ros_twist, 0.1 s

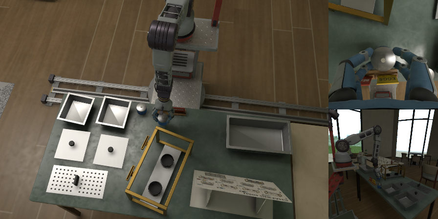R 549 -30 90, 29 0 -96, -1 -100 0, 42, tips 18 -29 147, 18 29 147, -18 30 146, -18 -30 146. Base. Camera 1267 83 1607, -45 -7 -89, -14 99 0

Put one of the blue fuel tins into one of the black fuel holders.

twist: {linear: {x: 0.009, y: 0.003, z: 0.240}, angular: {x: 0.00, y: 0.00, z: 0.00}}
gripper: {position: 0.027}
thumb: {thumb_x: 0.000, thumb_y: 0.000, thumb_z: 0.000}
index: {index_x: 0.000, index_y: 0.000, index_z: 0.000}
middle: {middle_x: 0.000, middle_y: 0.000, middle_z: 0.000}
ring: {ring_x: 0.000, ring_y: 0.000, ring_z: 0.000}
cmd_vel: {linear: {x: 0.000, y: 0.000}, angular: {z: 0.00}}
